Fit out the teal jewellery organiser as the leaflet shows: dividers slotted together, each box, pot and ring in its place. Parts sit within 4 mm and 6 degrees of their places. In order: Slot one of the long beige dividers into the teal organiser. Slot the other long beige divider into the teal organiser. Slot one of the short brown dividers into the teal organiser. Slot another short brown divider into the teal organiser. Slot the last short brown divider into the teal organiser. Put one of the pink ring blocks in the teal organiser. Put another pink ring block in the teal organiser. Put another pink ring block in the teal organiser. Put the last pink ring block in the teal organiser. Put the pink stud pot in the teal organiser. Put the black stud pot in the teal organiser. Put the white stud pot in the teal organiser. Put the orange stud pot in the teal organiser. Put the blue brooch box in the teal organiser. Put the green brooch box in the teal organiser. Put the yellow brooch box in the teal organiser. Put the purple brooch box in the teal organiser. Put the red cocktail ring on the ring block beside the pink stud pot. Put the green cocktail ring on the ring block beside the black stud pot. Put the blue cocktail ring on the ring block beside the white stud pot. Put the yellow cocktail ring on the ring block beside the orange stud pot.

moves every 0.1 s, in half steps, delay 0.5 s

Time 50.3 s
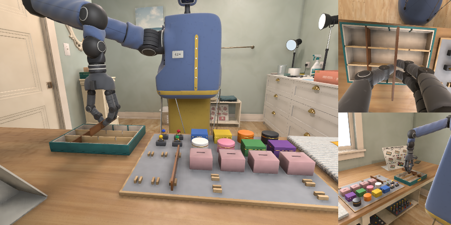C515 R435552421501600502599500485000t500489676i515511678m485510678e356430483

R502502502
hold
hold
hold
hold
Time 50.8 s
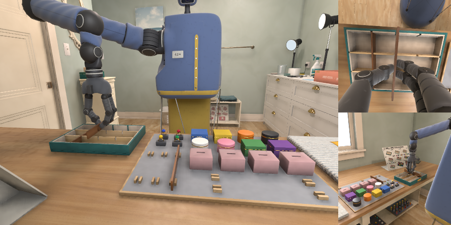C515 R432555424500600503599500485000t500489676i515511678m485510678e354432485

hold
R500500500500500498500
R498504498502500494500
R496506498503498490500
R498506498504498492500
R500506498504500496500
R504504500502498500500
R504500502500494502500e504494496
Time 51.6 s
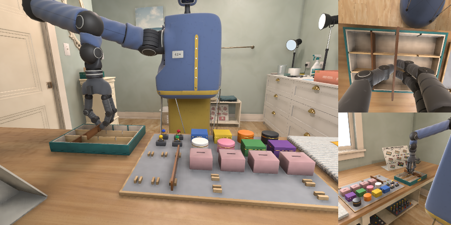C515 R432556424501600503599500485000t500489676i515511678m485510678e354433486

R504500502498492500500
R506498502498492500500
R504500502498496500500
R500502498494502500500
R498502500492504500500
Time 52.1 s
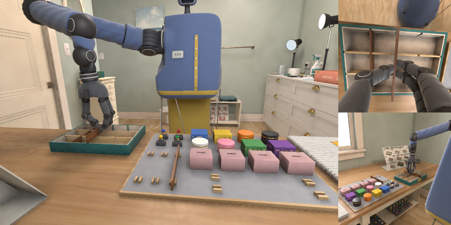C515 R432558423506600506599495487000t500489676i515511678m485510678e353434487

R498502502492502500500
R502502500494502500500
R504500500496504502500
R506498500498506502500
R508498500500508500500
